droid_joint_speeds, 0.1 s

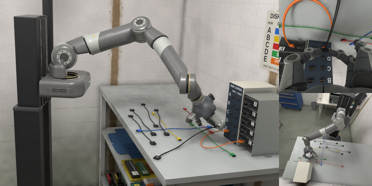R joints -10 66 -53 87 83 78 138, 782 -159 75, 57 32 -76, -47 88 3, 16, tips 0 -22 158, 30 96 176, 0 17 161, -30 95 176. Torso joints 773. Base. Camera 432 -1663 613, 0 97 -26, 100 2 5

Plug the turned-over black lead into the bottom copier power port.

[-0.06, 0.17, -0.03, -0.15, 0.44, -0.43, 0.45, 0.99, 0.000, 0.000, 0.000, 0.000, 0.000, 0.000, 0.000, 0.000, 0.000, 0.000, 0.000, 0.000, 0.000, 0.000, 0.000, 0.00]
